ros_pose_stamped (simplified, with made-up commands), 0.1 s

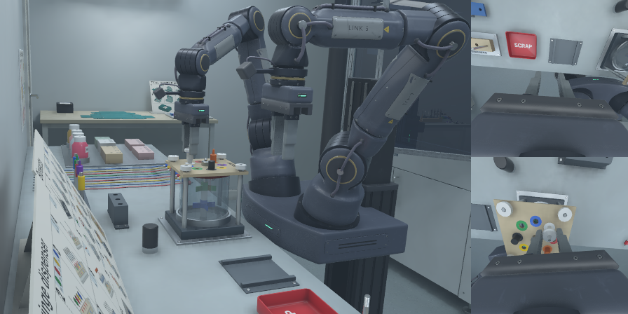R 363 -59 211, 0 0 -100, 17 -99 0, 28. L 309 341 280, 0 0 -100, 0 -100 0, 34. Base. Camera 722 1091 432, -38 -90 -19, -92 38 5
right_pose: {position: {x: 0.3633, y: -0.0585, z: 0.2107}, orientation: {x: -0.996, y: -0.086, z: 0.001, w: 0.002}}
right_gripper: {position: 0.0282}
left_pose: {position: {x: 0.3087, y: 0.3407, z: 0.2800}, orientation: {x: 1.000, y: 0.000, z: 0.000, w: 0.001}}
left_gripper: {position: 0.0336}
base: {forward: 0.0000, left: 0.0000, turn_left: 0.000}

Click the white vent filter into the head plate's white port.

right_pose: {position: {x: 0.3634, y: -0.0585, z: 0.2050}, orientation: {x: -0.996, y: -0.086, z: 0.001, w: 0.002}}
right_gripper: {position: 0.0000}
left_pose: {position: {x: 0.3085, y: 0.3407, z: 0.2800}, orientation: {x: 1.000, y: 0.000, z: -0.001, w: 0.000}}
base: {forward: -0.0001, left: -0.0001, turn_left: 0.000}
